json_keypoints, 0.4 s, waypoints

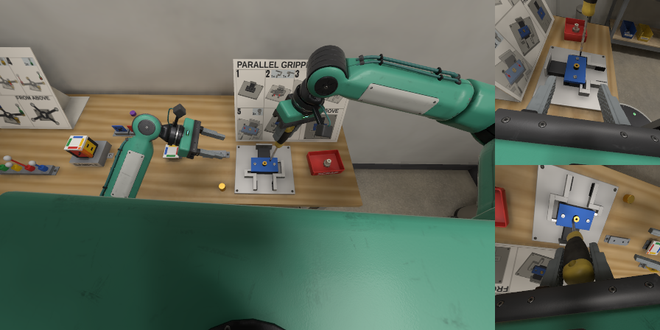R 451 -77 225, -1 23 -97, -46 86 21, 34. L 442 112 157, 5 -89 -45, -100 -5 0, 60. Base. Head 4 63. Camera 118 5 679, 45 3 -89, 6 -100 0
{"right": {"points": [452.4, -104.8, 341.4, 464.0, -100.3, 219.0, 438.9, -53.7, 230.3]}, "left": {"points": [436.4, 218.7, 211.0, 402.3, 109.6, 156.6, 482.5, 114.0, 156.8]}, "base": [0.0, 0.0, 0.000], "head": [0.062, 1.100]}

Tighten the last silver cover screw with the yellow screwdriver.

{"right": {"points": [466.0, -147.4, 327.3, 457.1, -90.7, 221.5, 463.8, -74.5, 231.5]}, "left": {"points": [451.0, 178.2, 283.7, 416.6, 71.9, 224.3, 496.8, 76.3, 224.2]}, "base": [-0.3, 0.1, 0.000], "head": [0.060, 1.098]}
